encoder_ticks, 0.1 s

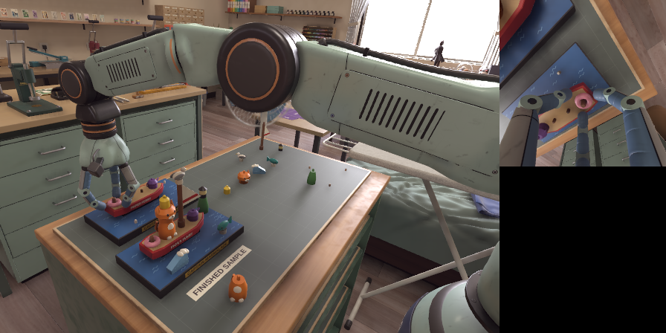R joints -11 68 33 -1 76 -11, 679 135 73, -3 -1 -100, 92 38 -4, 39, tips 0 -27 147, 23 14 147, -24 14 146. Torso joints 313. Base. Camera 136 399 433, 52 -73 -44, -80 -60 6
1920,2824,2429,2032,2908,1927,39,0,-27,147,23,14,147,-24,14,146,313,0,0,2048

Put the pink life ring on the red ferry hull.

1920,2825,2427,2032,2909,1927,41,0,-28,147,23,13,147,-27,16,146,313,0,0,2048
